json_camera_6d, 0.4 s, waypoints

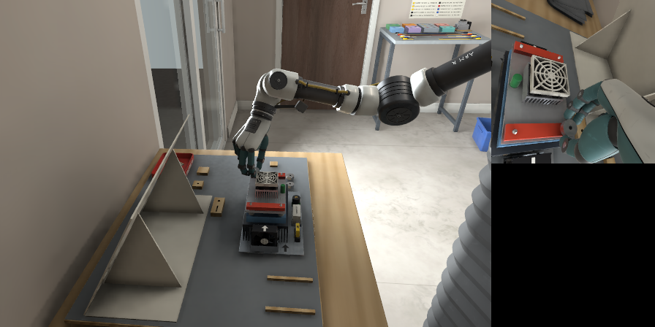R 25 15 965, 3 85 52, -58 44 -68, 22, tips 14 28 124, 24 65 125, 6 66 125, -10 41 59, -22 40 55. Base. Camera 1466, -2 -85 -52
{"arm": {"position": [0.025, 0.015, 0.965], "rotation": [0.812, 0.285, -0.508, -0.582, 0.441, -0.683], "gripper": 0.022, "thumb": [0.014, 0.028, 0.124], "index": [0.024, 0.065, 0.125], "middle": [0.006, 0.066, 0.125], "ring": [-0.010, 0.041, 0.059], "little": [-0.022, 0.040, 0.055]}, "base": [0.000, 0.000, 0.000]}

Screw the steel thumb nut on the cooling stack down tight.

{"arm": {"position": [0.025, 0.014, 0.964], "rotation": [0.921, 0.181, -0.346, -0.390, 0.489, -0.780], "gripper": 0.022, "thumb": [0.015, 0.028, 0.124], "index": [0.024, 0.065, 0.125], "middle": [0.006, 0.066, 0.125], "ring": [-0.010, 0.041, 0.064], "little": [-0.021, 0.039, 0.058]}, "base": [0.000, 0.000, 0.000]}
